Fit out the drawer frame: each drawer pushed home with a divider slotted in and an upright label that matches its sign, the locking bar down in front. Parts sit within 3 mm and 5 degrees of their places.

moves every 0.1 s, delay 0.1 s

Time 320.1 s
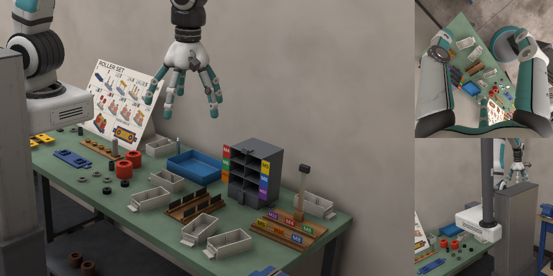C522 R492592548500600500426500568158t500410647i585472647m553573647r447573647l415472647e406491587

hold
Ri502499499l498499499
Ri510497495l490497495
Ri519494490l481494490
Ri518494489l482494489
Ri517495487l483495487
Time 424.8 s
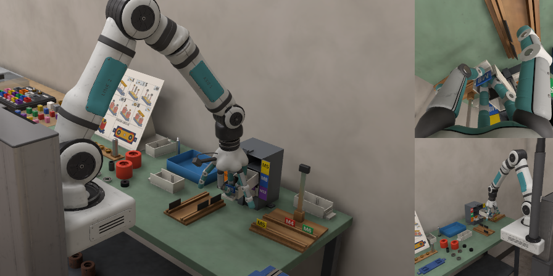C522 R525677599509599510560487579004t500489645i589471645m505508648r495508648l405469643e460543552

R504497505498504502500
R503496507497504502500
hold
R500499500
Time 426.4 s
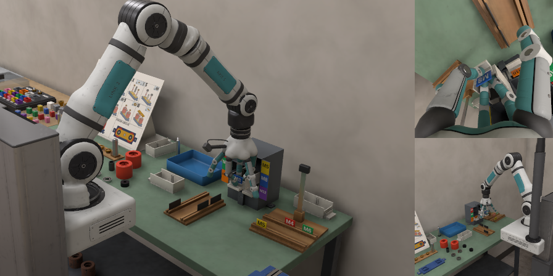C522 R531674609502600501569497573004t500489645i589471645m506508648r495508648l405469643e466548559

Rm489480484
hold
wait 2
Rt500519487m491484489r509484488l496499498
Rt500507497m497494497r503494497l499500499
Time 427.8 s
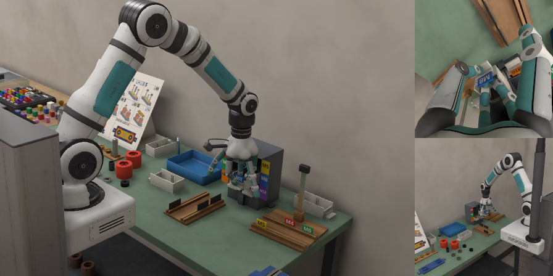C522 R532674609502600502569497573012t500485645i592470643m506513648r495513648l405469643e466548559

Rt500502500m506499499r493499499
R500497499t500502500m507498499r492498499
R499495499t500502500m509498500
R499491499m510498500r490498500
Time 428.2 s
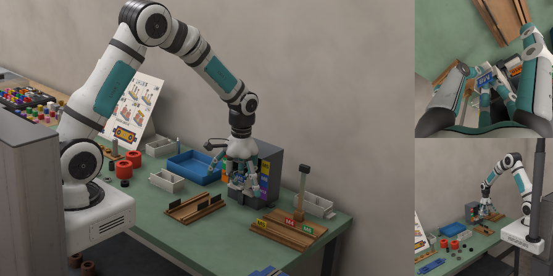C522 R532673609502600502569497573011t500487646i593470643m506513646r495513646l402468641e466548559

R499486499m510498501r490498501
R498482497500500499500r493499501
R495483494501500499500t500499500i509497495m499502500r501502500l493498495
R487492487503500497500t500498501i514495491m496502500r504502500l491497493
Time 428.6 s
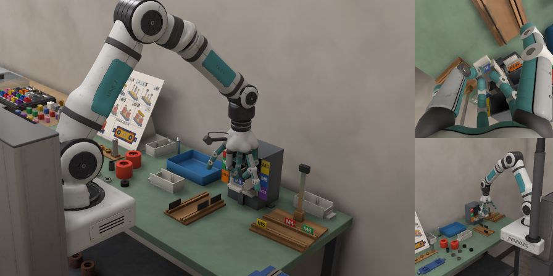C522 R531667609503600502569497573016t500488645i594470643m515510647r486510647l402468641e464546557

R481504480505500496500i514495490m496501500
R482513481504500496500i510496492m497500500r502500500l493498494
R487519485503499497500t500499500i506498494r502499500l493498494
R494522493t500499500i504499497l494498495
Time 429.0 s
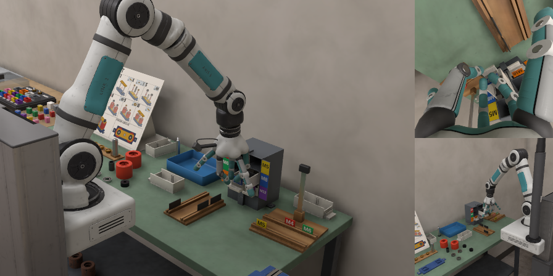C522 R524671601508599508568488572014t500486646i610464631m510512647r490512647l391465633e457541551

R500521499501500499500
R506514505503500497500m499500500
R510505510505500495500r501500500
R513500512506500494500m499500500
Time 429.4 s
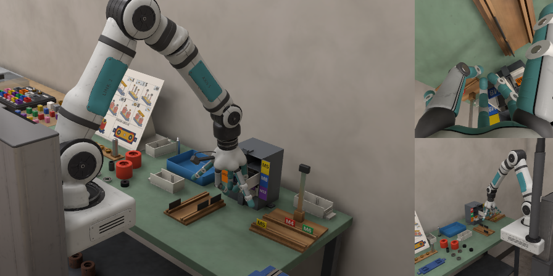C522 R525678603511599512567484572011t500486646i613464629m509509646r491509646l387463629e460543553

R516500514507500494500m499503501r501503501
R516500514507500494500i500500499m499503501
R514500514506500494500m500503501r500503501
R511499511504500495500i501499499m500501500r500501500
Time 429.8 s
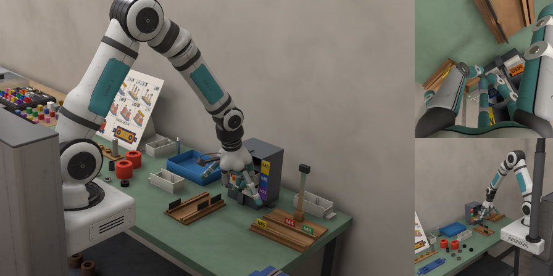C522 R532678610520596521565471570012t500486646i611464631m508511646r492511646l388463630e462544555

R508498508503500497500i502499498
R506498506502500498500i504499496
R504499504i502500498
R502500501
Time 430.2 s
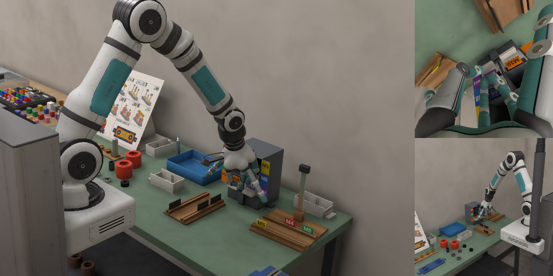C522 R536678614524594525564466569013t500486646i612464630m508512646r492512646l388463630e463545556

hold
Rm501501501r499501501
hold
R499499499t500498500m502503501r497503501
R496497496t500494500m505507501r495507501
R491495492500498500500t500491500m508511501r492511501
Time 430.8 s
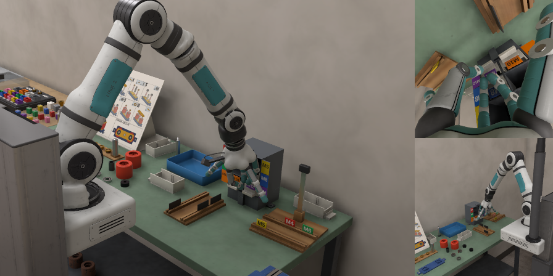C522 R536678614524594525564466569013t500485646i613464629m508511646r491511646l388463630e464546556

R485494490499492500500t500489500m507510500r493510500
R481494490499485501500t500489500m506509500r494509500
R478495492498478501500t500489500m506508500r495508500
R477496495497473501500t500489500m506508500r494508500
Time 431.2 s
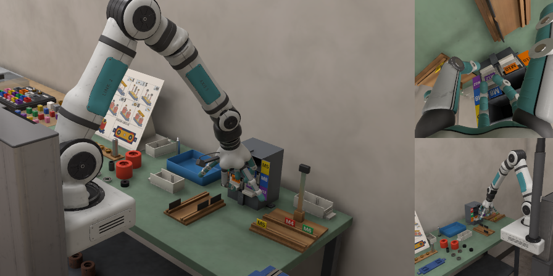C522 R530676610520594527555467576039t500473646i613464629m516522646r484522647l388463630e460543553

R476497498496470501500t500489500m506509500r494509500
R477497498496469501500t500489500m507509500r493509500
R478497499496469500500t500490500m506509500r494509500
R479497500497469500500
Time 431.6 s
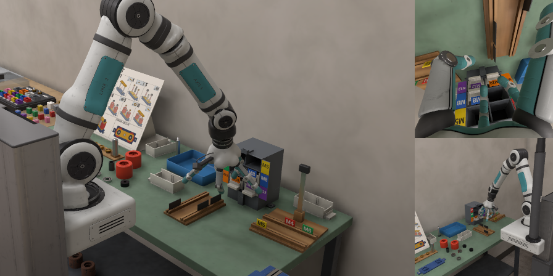C522 R518674609506596527512472595068t500457646i613464629m525534647r475534647l388463630e456541551

R480498501497469500500
R482498502497469499500r499501500
R483498503497469499500
R484499503497470499500
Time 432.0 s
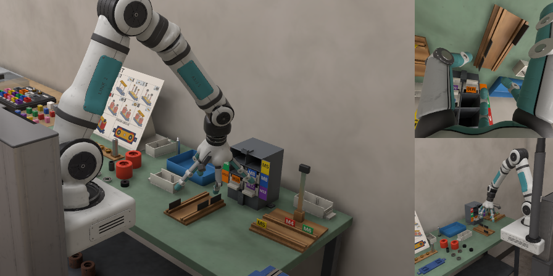C522 R509674610495597522466477591078t500452646i613464629m527538647r473538647l388463630e455541552

R485500504497470498500
R486499506497469498500
R488499507498469498500
R489500507498470497500
